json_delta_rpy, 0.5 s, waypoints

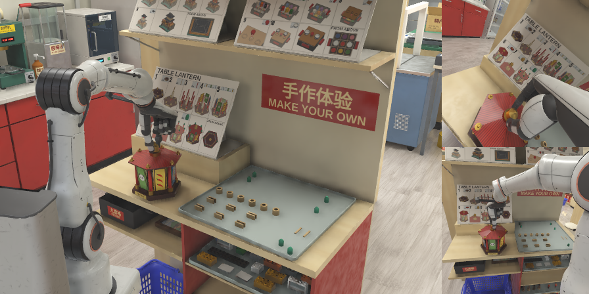R 633 4 180, -1 1 -100, 99 -15 -1, 13, tips 20 41 176, 22 87 178, 10 64 89, -14 61 80, -31 59 72. Base. Camera -814 -572 831, 90 21 -39, 22 -97 0

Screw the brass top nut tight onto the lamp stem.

{"arm": {"position": {"x": -1.5, "y": 0.9, "z": -1.6}, "rotation": {"roll": -1.0, "pitch": 0.1, "yaw": -25.9}, "grip": 0.00, "thumb": {"thumb_x": 3.6, "thumb_y": 10.2, "thumb_z": -2.1}, "index": {"index_x": 1.2, "index_y": -10.4, "index_z": -2.9}, "middle": {"middle_x": -0.1, "middle_y": -0.3, "middle_z": -0.1}, "ring": {"ring_x": -0.2, "ring_y": 0.4, "ring_z": -0.4}, "little": {"little_x": 0.6, "little_y": 0.0, "little_z": 0.0}}, "base": {"forward": -0.1, "left": 0.0, "turn_left": 0.0}}
